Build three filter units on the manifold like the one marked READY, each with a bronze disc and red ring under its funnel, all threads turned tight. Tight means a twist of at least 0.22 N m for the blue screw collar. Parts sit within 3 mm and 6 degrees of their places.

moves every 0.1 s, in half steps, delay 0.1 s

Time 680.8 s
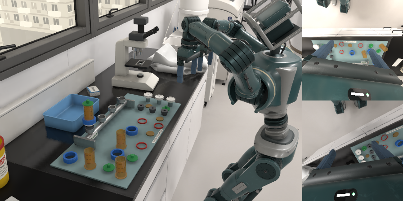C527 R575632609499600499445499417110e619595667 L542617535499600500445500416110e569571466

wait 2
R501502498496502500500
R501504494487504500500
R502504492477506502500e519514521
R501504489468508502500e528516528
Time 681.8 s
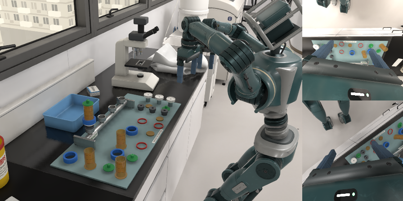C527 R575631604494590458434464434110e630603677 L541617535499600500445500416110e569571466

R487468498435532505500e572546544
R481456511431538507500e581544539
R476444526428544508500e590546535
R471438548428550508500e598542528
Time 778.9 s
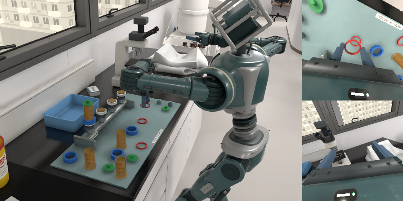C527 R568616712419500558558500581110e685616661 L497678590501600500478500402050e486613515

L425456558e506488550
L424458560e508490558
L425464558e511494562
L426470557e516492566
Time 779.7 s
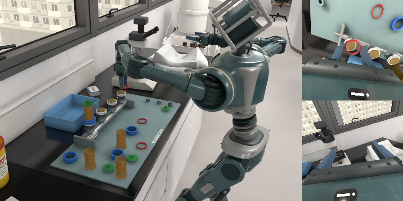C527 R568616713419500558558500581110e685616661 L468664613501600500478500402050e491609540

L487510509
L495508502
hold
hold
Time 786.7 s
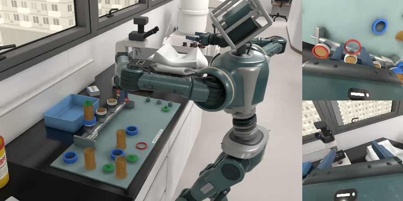C527 R568616713419500558558500581110e685616661 L469670587501600500478500402049e486611514

L434470507501500503500
L453488505
L470504502
L486510502
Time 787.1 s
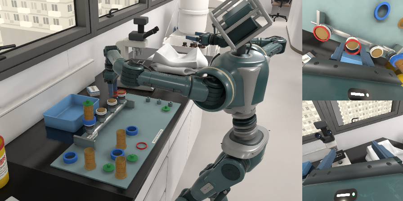C527 R568616713419500558558500581110e685616661 L457664588500600500478500402049e487609519

L495508502
hold
hold
hold
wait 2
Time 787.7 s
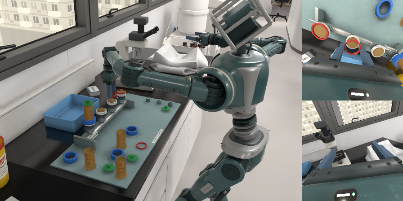C527 R568616713419500558558500581110e685616661 L456666589500600500478500402049e487610520

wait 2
L498510499
L498520499
L498530499
L500532500
L500530500
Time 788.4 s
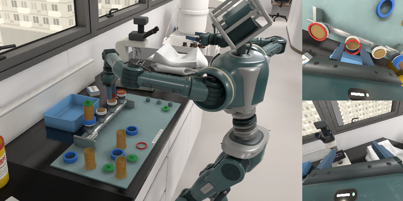C527 R568616713419500558558500581110e685616661 L456669589500600500478500402049e486612520

L500520500
L500510500
hold
hold
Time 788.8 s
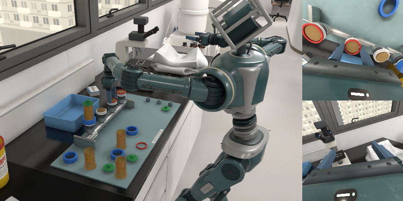C527 R568616712419500558558500581110e685616661 L456673589500600500478500402049e486614520

L502504501500500500513
L502502501
L500496500
L500490500
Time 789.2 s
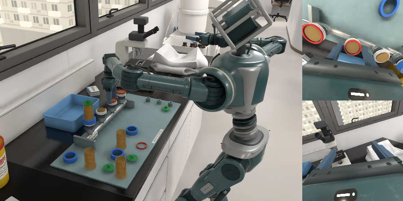C527 R568616713419500558558500581110e685616661 L456674589500600500478500402062e486614520

L501480498
L506472492500500500505
L519470472
L534478448
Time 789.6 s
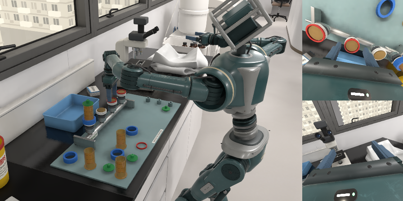C527 R568617713419500558558500581110e685616661 L457669587500600500478500402067e486612519

L547494430
L554508420e510494411
L559520416
L560526414499500497500
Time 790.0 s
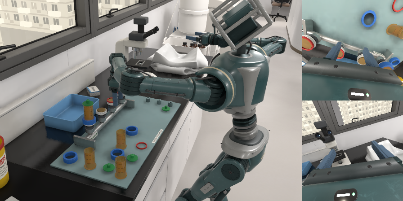C527 R568616713419500558558500581110e685616661 L467669572499600501478500402067e487610502

L561532412
L558534413
L557538415
L559540416
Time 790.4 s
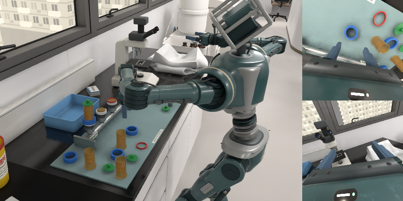C527 R568616713419500558558500581110e685616661 L479675554500600501478501402067e493614482

L557542419
L553544424
L545544433
L537540445
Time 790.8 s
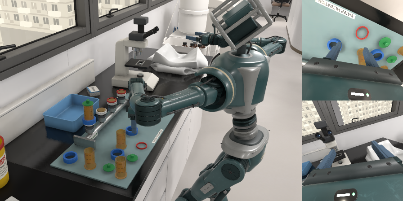C527 R568616712419500558558500581110e685616661 L491685537500600500478500402067e503620465

L525534464
L515528479
L507518490
L502510496
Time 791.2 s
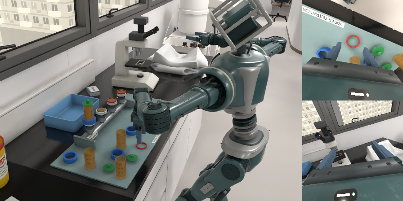C527 R568616713419500558558500581110e685616661 L496692529500600500478500403067e510622457

hold
hold
hold
L502508501
L502518501
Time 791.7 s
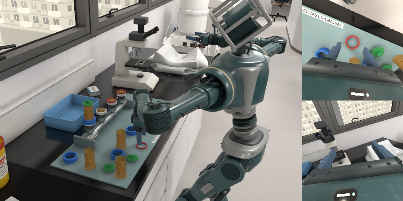C527 R568616713419500558558500581110e685616661 L496693529500600500478500403067e510622457

L503530499
L503536499
L502532501
L500520500
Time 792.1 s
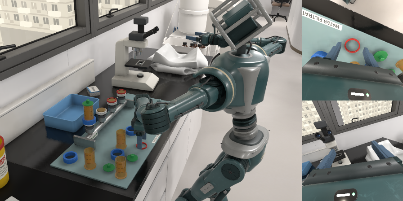C527 R568616712419500558558500581110e685616661 L496700529500600500478500403067e509623458

L500510500
hold
hold
L500500500500498500480
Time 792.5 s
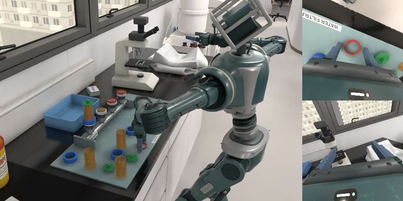C527 R568616713419500558558500581110e685616661 L496701529500600500478500403067e509624458

hold
hold
hold
hold
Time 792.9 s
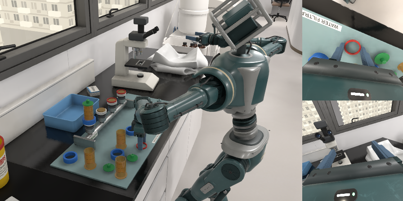C527 R568616713419500558558500581110e685616661 L496701529500600500478500402049e509624458

hold
L500500500500500500497
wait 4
L500496500
L500490500
L497476501
L495460506
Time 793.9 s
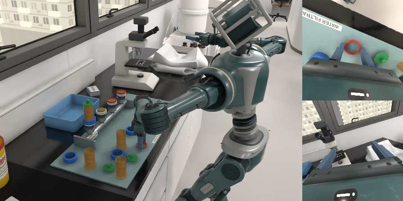C527 R568616713419500558558500581110e685616661 L496699529500600500479500402049e509623458

L483442516
L470428527500502500500
Re501500498 L453424539e468476533
L437428549
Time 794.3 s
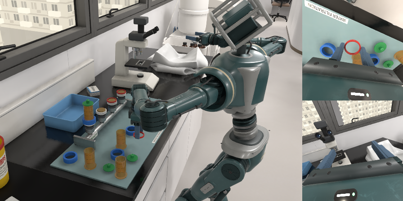C527 R568616712419500558558500581110e685616661 L492686534500600500478500402049e508622459

L424434553
L420442556
L415450556
L413456556
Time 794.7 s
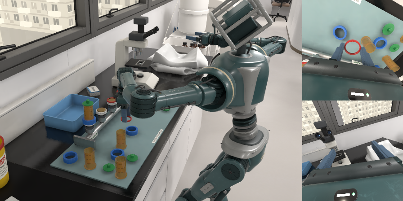C527 R568616712419500558558500581110e685616661 L476673545501600500478500402049e498616471

L411462556e466472575
L410468553501500503500
L415478548
L427490541
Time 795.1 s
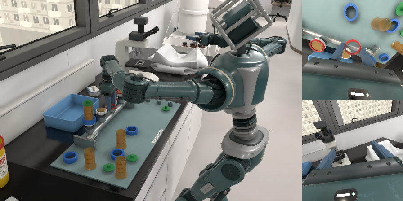C527 R568616713419500558558500581110e685616661 L455664558501600500478500402049e490610491

L444500530
L463508519
L480510508
L493508501
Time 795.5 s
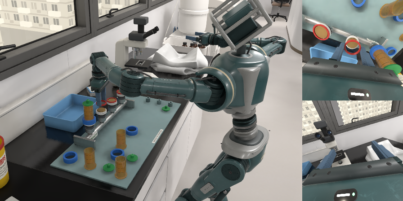C527 R568617713419500558558500581110e685616661 L446665563500600500478500402049e488611500

L498506499
hold
hold
hold
hold
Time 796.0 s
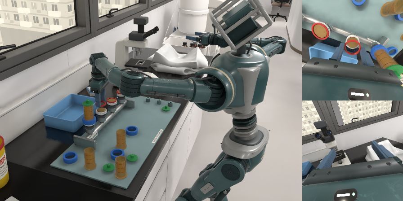C527 R568616713419500558558500581110e685616661 L446666563500600500478500402049e487611500

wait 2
L500508500
L503520499
L503530499
L500534500
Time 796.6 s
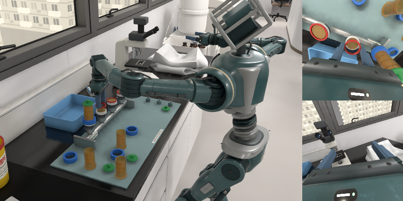C527 R568616713419500558558500581110e685616661 L446669563500600500478500402049e487612499

L500530500
L500522500
L500510500
hold
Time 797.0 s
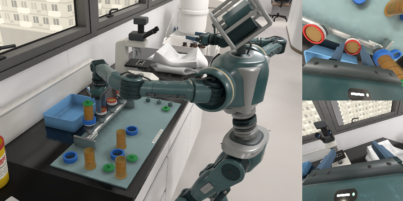C527 R568616712419500558558500581110e685616661 L446673563500600500478500402049e487614500

hold
L500502500500500500513
hold
L500498500
L501492498500498500500
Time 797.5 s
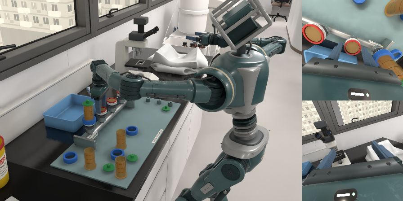C527 R568617713419500558558500581110e685616661 L446674563500600500478500402062e487614499

L501480498500494500500
L504470493500490500496
L511464474500482500500
L517466453500474500500
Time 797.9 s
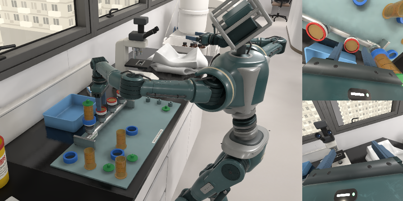C527 R568617713419500558558500581110e685616661 L448668560500600500486500401058e488612496

L525476434498466499500
L528484427499464497500
L532492424501464498500e532498424
L532498424500462500500
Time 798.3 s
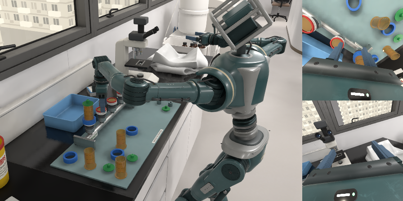C527 R568616713419500558558500581110e685616661 L452664547500600500508500400058e491612486

L530502423500462500500
L530504423498462499500
L530506423499464497500
L530508423499464497500
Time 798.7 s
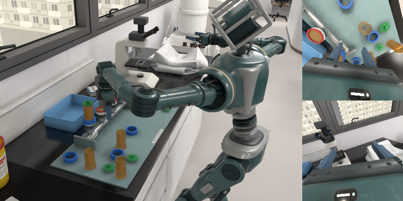C527 R568616712419500558558500581110e685616661 L459665531499600500536500407058e500614470

L530510423500462500500
L530510423500462500500
L530512423500464500500
L529514425498464499500
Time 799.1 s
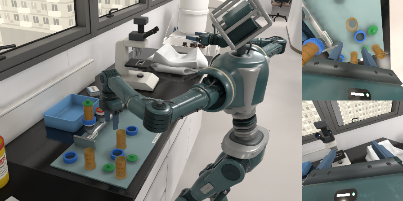C527 R568616712419500558558500581110e685616661 L465667514500600501560501420058e510620457

L529518425498464499500
L528520427501464498500
L526522432501466498500
L523522442498470499500
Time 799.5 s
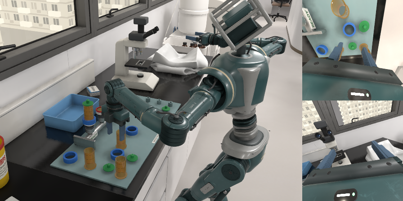C527 R568616713419500558558500581110e685616661 L472671498500600501579501439058e524626447

L516524459498476499500
L511522474500484500500
L505516487500490500500
L500508496
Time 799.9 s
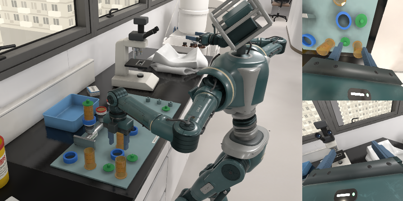C527 R568616712419500558558500581110e685616661 L475676490500600500588500453058e533629442

hold
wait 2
L500498500
L500494500
L502484496
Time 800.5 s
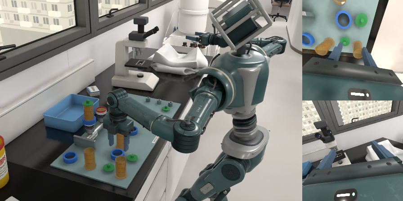C527 R568616713419500558558500581110e685616661 L475676490500600500588500453058e533629442

L503474490e504512500
L506472476e516514495
L508478462
L512500454
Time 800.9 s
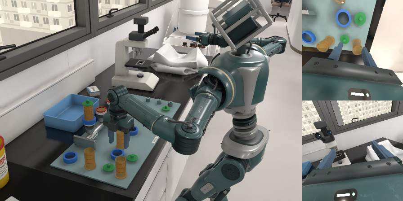C527 R568616713419500558558500581110e685616661 L476671487500600500588500453058e536631442

L512518459
L507526472
L502526487
L499518497
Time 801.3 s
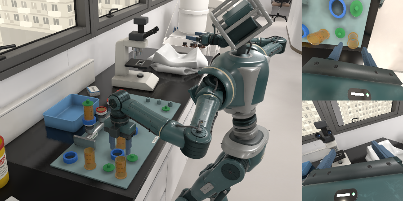C527 R568616712419500558558500581110e685616661 L478674479500600500588500453058e541632440

L501510498
hold
hold
L499500502
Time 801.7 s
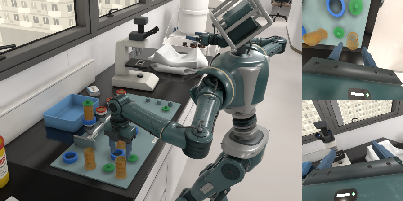C527 R568616712419500558558500581110e685616661 L478676479500600500588500453058e541632440

hold
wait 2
L500512500
L500526500
L500544500e505504498
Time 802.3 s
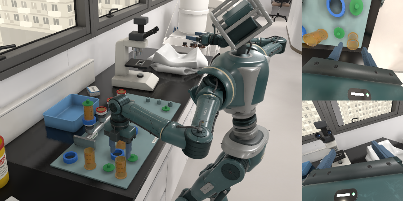C527 R568616713419500558558500581110e685616661 L478677479500600500588500453058e541632440

L500554500e502508501
L500546500
L500530500
L500514500
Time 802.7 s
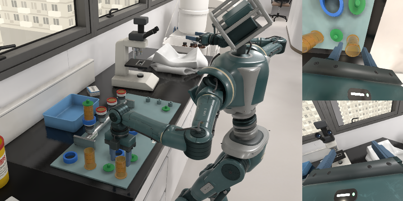C527 R568616712419500558558500581110e685616661 L478688479500600500588500453058e542632440

hold
hold
L500500500500498500480
hold
L500500500500500500500
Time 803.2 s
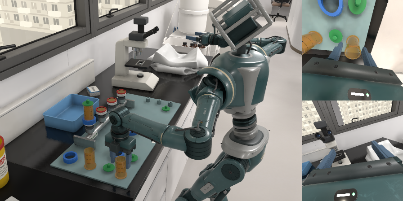C527 R568616713419500558558500581110e685616661 L478689479500600500589500454054e542632440

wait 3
L500500500500500500495
hold
hold
L500496500
L500490500500502500500
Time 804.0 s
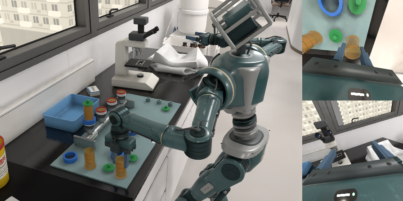C527 R568616713419500558558500581110e685616661 L478689479500600500589500454042e542632440

L499478502500506500500
L499464506500512500500
L501446521500520500500
L499432538500526500500e474496507
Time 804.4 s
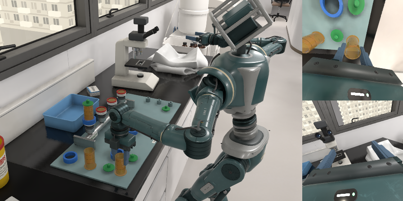C527 R568616712419500558558500581110e685616661 L478683480500600500585500448042e541631440

L495430558500532500500e454494515
L489434575500536500500
L485442587500538500500
L480450591500538500500
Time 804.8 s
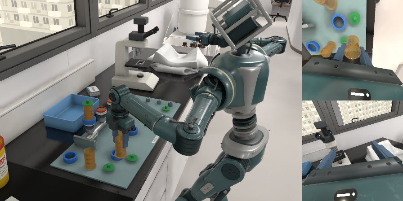C527 R568616712419500558558500581110e685616661 L476670491500600500573500432042e532630443

L475456593500540500500
L472460594500538500500
L468464594500538500500
L465468595500538500500
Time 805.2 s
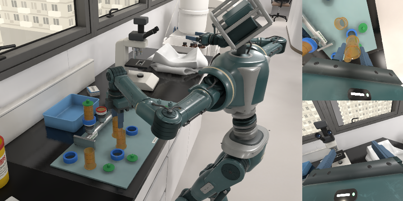C527 R568616712419500558558500581110e685616661 L471659514500600500547500412042e511619456

L461472594502538501500
L458474595502538501500
L456476594502538501500e447460581
L453480593499538502500e450464589
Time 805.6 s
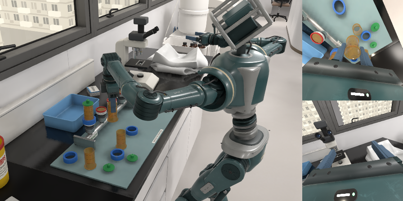C527 R568616712419500558558500581110e685616661 L462653534501600500520500402042e498611473

L452482590501536503500e455474592
L451488587502536501500e463480591
L454492577502532501500e472484585
L457498566501528503500e479490577
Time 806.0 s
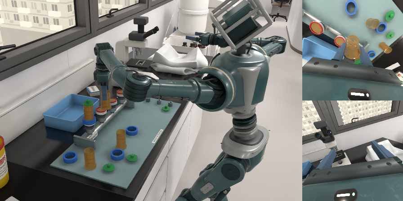C527 R568616713419500558558500581110e685616661 L452649553501600500493500400042e490606492

L468506549501522503500e487496556
L477510531500514500500
L488510514500508500500
L495506504
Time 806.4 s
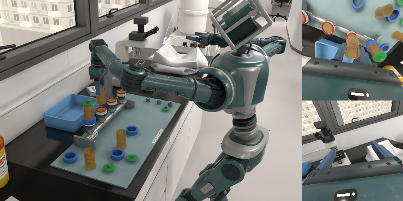C527 R568617713419500558558500581110e685616661 L446650562500600500480500402042e488606501

L500502500
hold
hold
hold
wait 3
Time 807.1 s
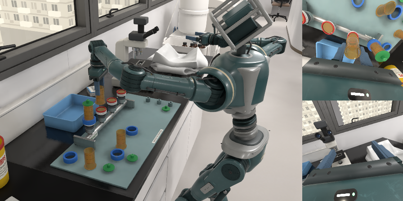C527 R568616713419500558558500581110e685616661 L446651563500600500478500402042e488606501

L503510499
L505522498
L503534499
L500538500
L500532500
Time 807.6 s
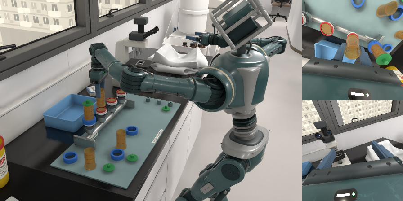C527 R568616712419500558558500581110e685616661 L446656563500600500478500402042e488609500

L500522500
L500512500
hold
hold
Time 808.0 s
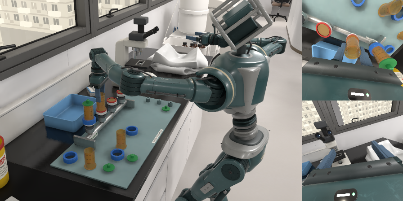C527 R568616712419500558558500581110e685616661 L446660563500600500478500402042e488610500

L500506500500500500512
L500504500
hold
hold
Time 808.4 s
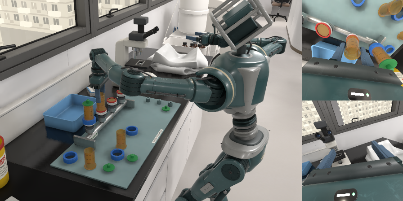C527 R568617713419500558558500581110e685616661 L446661563500600500478500402052e488610500

hold
L500496500
L500490500
L500476500
